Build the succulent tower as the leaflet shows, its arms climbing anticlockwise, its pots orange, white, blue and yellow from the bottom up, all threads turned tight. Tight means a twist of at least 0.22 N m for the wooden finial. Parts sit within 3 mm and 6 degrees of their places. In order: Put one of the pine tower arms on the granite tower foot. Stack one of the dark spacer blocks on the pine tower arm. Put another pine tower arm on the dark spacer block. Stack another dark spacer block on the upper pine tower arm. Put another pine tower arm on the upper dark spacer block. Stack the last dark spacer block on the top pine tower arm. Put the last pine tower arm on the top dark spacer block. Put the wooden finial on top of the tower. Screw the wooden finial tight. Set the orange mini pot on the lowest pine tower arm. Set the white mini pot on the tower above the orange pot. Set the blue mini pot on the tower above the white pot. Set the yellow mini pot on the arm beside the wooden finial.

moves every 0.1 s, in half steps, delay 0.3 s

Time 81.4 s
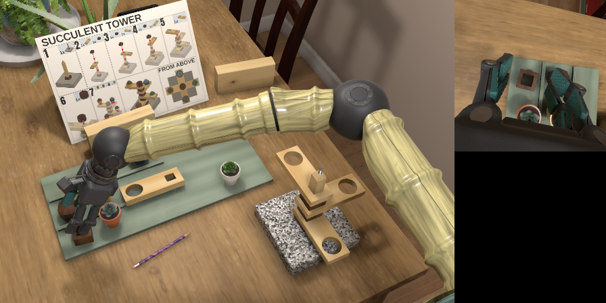C551 R421755404452587485470501595064e565678417

hold
hold
hold
R495520502
R492540503503500499500
R493548501
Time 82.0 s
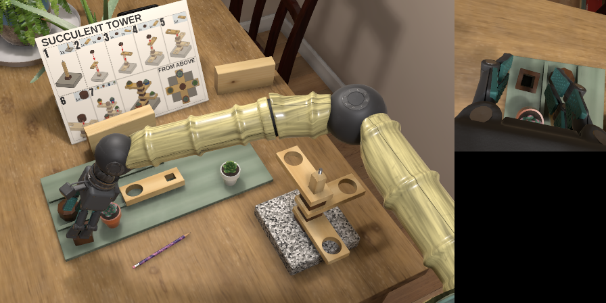C551 R421758404452586485470500596064e565679418

R497542501
R501532503
R499522502
R500510500
hold
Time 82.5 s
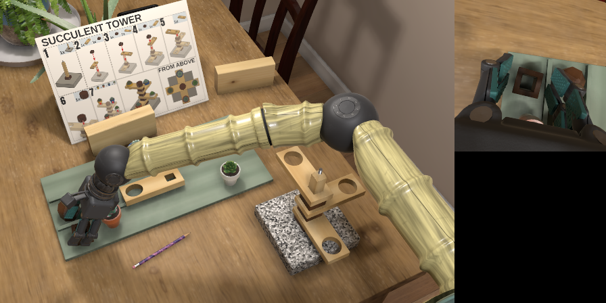C551 R420769405452587486470499595064e562685417

hold
R500500500500500500460
R498500499500500500460
R498500499500500500460
R500498500500500500490
